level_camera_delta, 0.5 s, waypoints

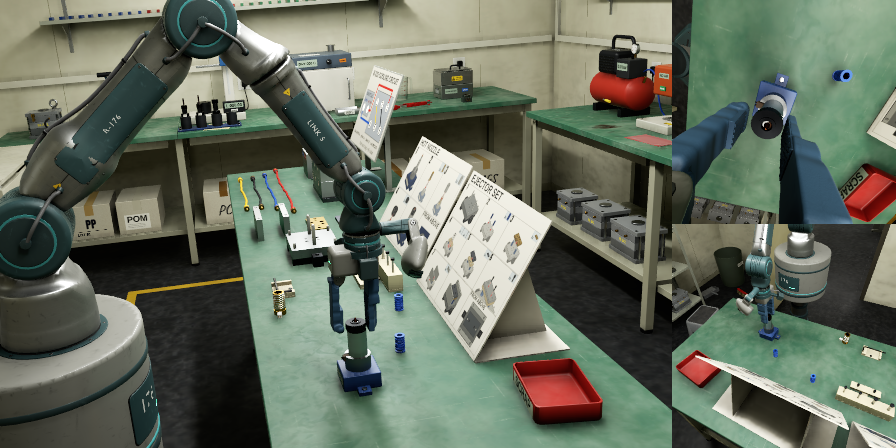R 15 569 1201, 0 100 0, 98 0 20, 44. Base. Camera 684, -2 30 95, 100 7 0

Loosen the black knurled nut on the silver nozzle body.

R494500486499595500476 B501500500
